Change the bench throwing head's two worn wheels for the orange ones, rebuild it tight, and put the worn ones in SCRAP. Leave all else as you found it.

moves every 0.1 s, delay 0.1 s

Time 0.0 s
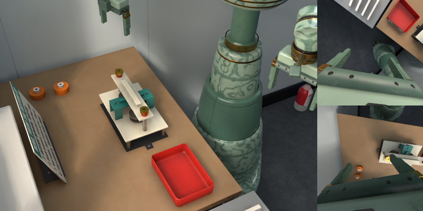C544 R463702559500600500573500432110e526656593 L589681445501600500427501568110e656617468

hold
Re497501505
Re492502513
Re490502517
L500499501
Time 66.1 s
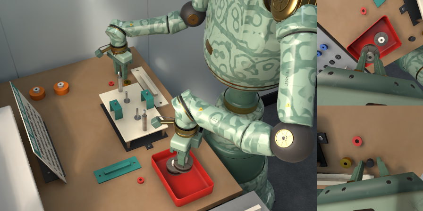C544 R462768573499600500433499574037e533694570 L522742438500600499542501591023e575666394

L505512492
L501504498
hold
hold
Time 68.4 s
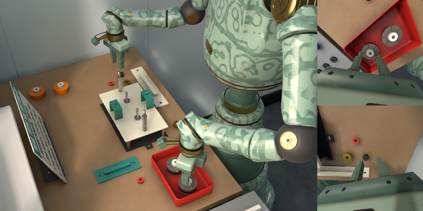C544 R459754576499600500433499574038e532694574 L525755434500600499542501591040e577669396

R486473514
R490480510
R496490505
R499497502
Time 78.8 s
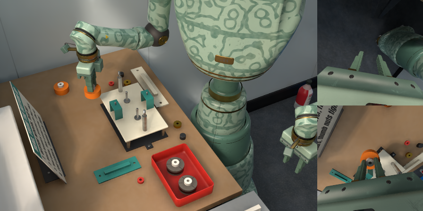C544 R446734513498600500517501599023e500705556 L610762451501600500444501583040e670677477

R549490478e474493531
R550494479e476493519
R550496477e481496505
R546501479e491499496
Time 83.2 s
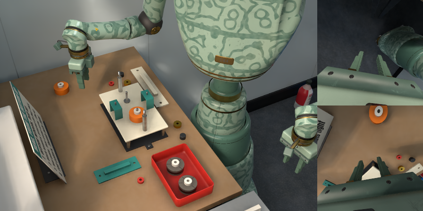C544 R431744532500600499517501599040e494702569 L610762451501600500444501583040e670677477

R456512529e480501475
R457513529e475498476
R460514527e473496476
R470517520e478496479
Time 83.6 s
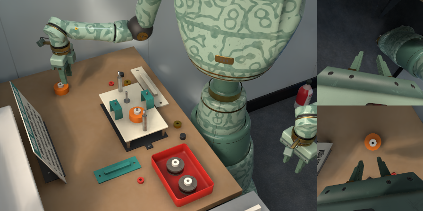C544 R413749544500600499517501599040e485702560 L610762451501600500444501583040e670677477

R482518512
R492512505
R498504501500500500500
R500500500500500500500
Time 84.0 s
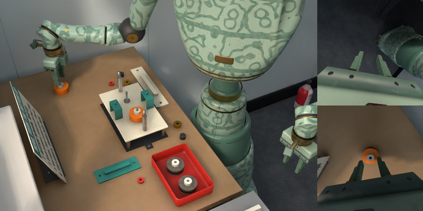C544 R406755549499600499517501599040e479701554 L610762451501600500444501583040e670677477

hold
R500501500
R500508501
R499515501501500500500e500501488
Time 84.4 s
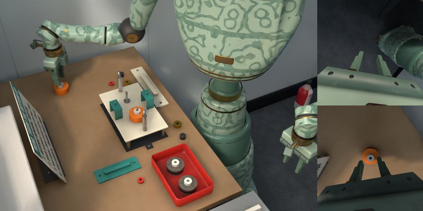C544 R406756549499600499517501599040e479700554 L610762451501600500444501583040e670677477

R499516501e500501485
R500513500e500500487
R501507500
hold
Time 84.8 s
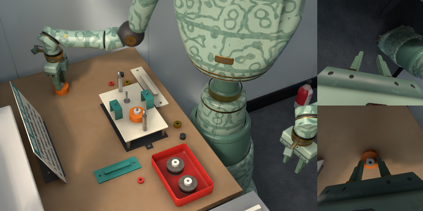C544 R406762549500600500517500599040e478701549 L610762451501600500444501583040e670677477

hold
R500500500500500501460
hold
hold
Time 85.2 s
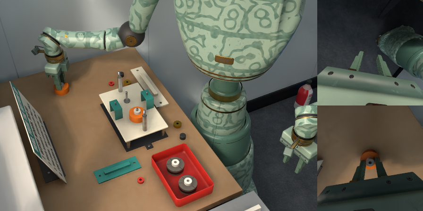C544 R406762549499600500517500599023e479701548 L610762451501600500444501583040e670677477

hold
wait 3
R499499501e499499511
Re498499518
R501490500
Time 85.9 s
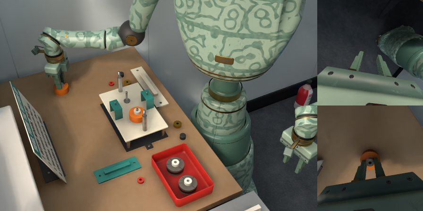C544 R406762549499600500517500599023e479701550 L610762451501600500444501583040e670677477

R504477497e503501515
R513469488
R524470477
R532474469500500499500
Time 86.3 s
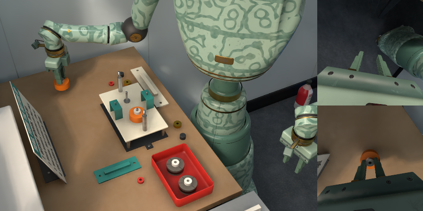C544 R409753546498600500517500599023e481701556 L610762451501600500444501583040e670677477

R535478466
R535480465
R536480465
R536480465e511501507
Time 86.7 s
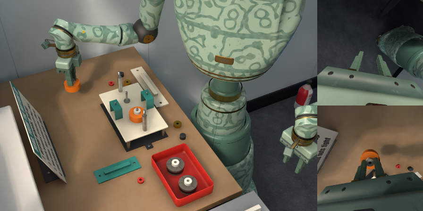C544 R424743532498600500517500599023e490703557 L610762451501600500444501583040e670677477

R536480465e506500508
R538481467e504499509
R540481470
R544484479
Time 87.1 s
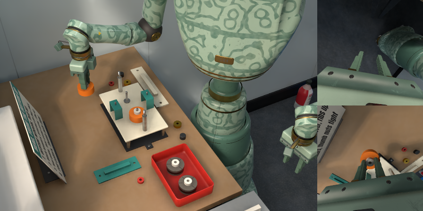C544 R440735518498600500517500599023e494704560 L610762451501600500444501583040e670677477

R549488488
R551492500e517496526
R552497510e528495528
R545503514
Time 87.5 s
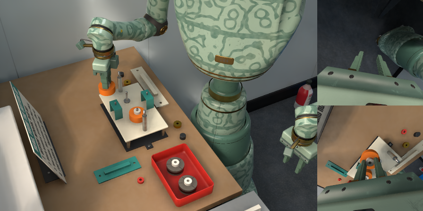C544 R460730515498600500517500599023e499703568 L610762451501600500444501583040e670677477

R536508512
R523510508
R510509503e519497501
R502506501
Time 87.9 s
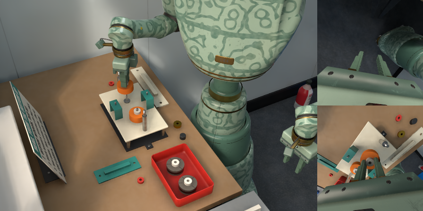C544 R473734519499600500517501599023e517701572 L610762451501600500444501583040e670677477

hold
hold
hold
R499499500
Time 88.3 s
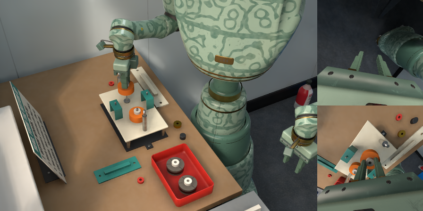C544 R473735519499600500517500599023e518700573 L610762451501600500444501583040e670677477

Re490499507
Re484498513
Re486498512
R501502501
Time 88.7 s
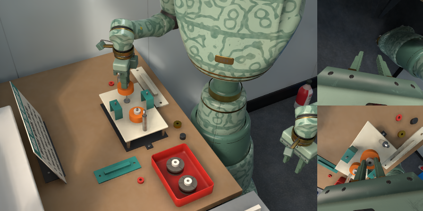C544 R473735519499600500517500599023e515700575 L610762451501600500444501583040e670677477

R501504500499500501500
R501504500
R500503500
R500504500
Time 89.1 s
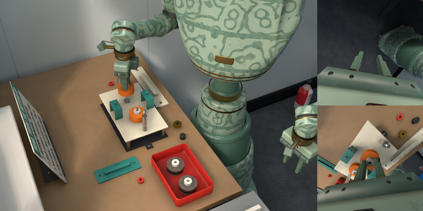C544 R473736519498600499517501599023e516700576 L610762451501600500444501583040e670677477

R500504500
hold
hold
R500500500
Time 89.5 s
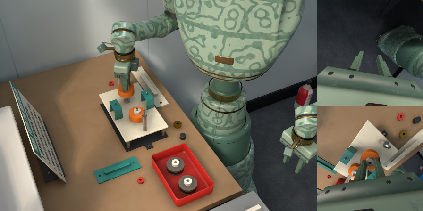C544 R473737519498600499517501599023e518700575 L610762451501600500444501583040e670677477

Re491499506
Re484498511
R499500501e482497513
R499508501e495498505 L490498506
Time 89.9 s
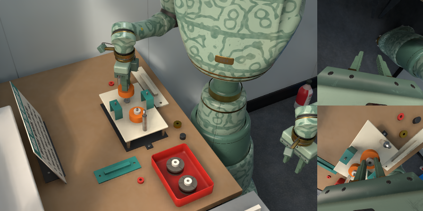C544 R473738519498600499517501599023e515699577 L610762451501600500444501583040e670677477

R500519501 L475495514
R500523500 L462493520
R500520500500500500500 L457492523
R500512500 L454491526
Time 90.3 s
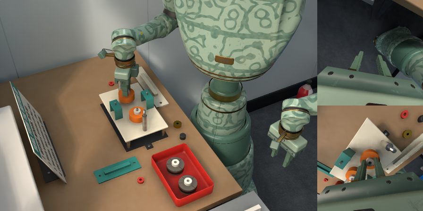C544 R473745519499600499517501599023e517699577 L599760457501600500444501583040e665681477

R500505501500500500517 L453491527
L452491527499500501500
L453491526
L460492522
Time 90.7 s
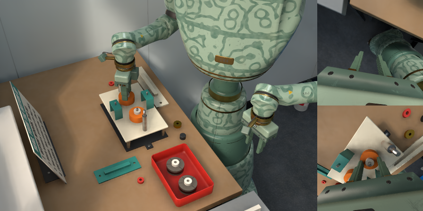C544 R473747519499600499517501599040e520699576 L579757468500600499444501583040e651691478

L469494517
L482497510
hold
R500488499
